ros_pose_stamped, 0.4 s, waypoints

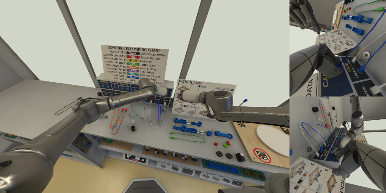R 592 -279 1044, 74 -14 -66, 24 97 6, 20, tips 14 26 134, 16 76 135, 7 47 80, -11 43 71. L 702 -163 964, 60 -19 -77, 26 96 -3, 2, tips 16 -37 134, 17 -63 136, 7 -47 77, -11 -43 69. Base. Camera 138 -6 1500, 72 -2 -70, -3 -100 0
right_pose: {position: {x: 0.5922, y: -0.2794, z: 1.0439}, orientation: {x: 0.125, y: 0.903, z: -0.023, w: 0.410}}
right_gripper: {position: 0.0198}
right_thumb: {thumb_x: 0.0144, thumb_y: 0.0255, thumb_z: 0.1343}
right_index: {index_x: 0.0161, index_y: 0.0763, index_z: 0.1352}
right_middle: {middle_x: 0.0068, middle_y: 0.0469, middle_z: 0.0799}
right_ring: {ring_x: -0.0110, ring_y: 0.0431, ring_z: 0.0712}
left_pose: {position: {x: 0.7020, y: -0.1634, z: 0.9638}, orientation: {x: 0.120, y: 0.934, z: -0.058, w: 0.331}}
left_gripper: {position: 0.0016}
left_thumb: {thumb_x: 0.0164, thumb_y: -0.0375, thumb_z: 0.1339}
left_index: {index_x: 0.0169, index_y: -0.0631, index_z: 0.1357}
left_middle: {middle_x: 0.0066, middle_y: -0.0474, middle_z: 0.0769}
left_ring: {ring_x: -0.0106, ring_y: -0.0433, ring_z: 0.0687}
base: {forward: 0.0000, left: 0.0000, turn_left: 0.000}

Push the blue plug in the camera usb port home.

right_pose: {position: {x: 0.5917, y: -0.2788, z: 1.0443}, orientation: {x: 0.125, y: 0.903, z: -0.023, w: 0.410}}
right_gripper: {position: 0.0195}
right_thumb: {thumb_x: 0.0143, thumb_y: 0.0257, thumb_z: 0.1342}
right_index: {index_x: 0.0159, index_y: 0.0761, index_z: 0.1351}
right_middle: {middle_x: 0.0067, middle_y: 0.0470, middle_z: 0.0802}
right_ring: {ring_x: -0.0110, ring_y: 0.0430, ring_z: 0.0713}
left_pose: {position: {x: 0.7083, y: -0.1630, z: 0.9639}, orientation: {x: 0.155, y: 0.929, z: -0.070, w: 0.327}}
left_gripper: {position: 0.0000}
left_thumb: {thumb_x: 0.0194, thumb_y: -0.0689, thumb_z: 0.1193}
left_index: {index_x: 0.0238, index_y: -0.0291, index_z: 0.1185}
left_middle: {middle_x: 0.0066, middle_y: -0.0475, middle_z: 0.0723}
left_ring: {ring_x: -0.0106, ring_y: -0.0439, ring_z: 0.0638}
base: {forward: 0.0001, left: 0.0000, turn_left: 0.000}
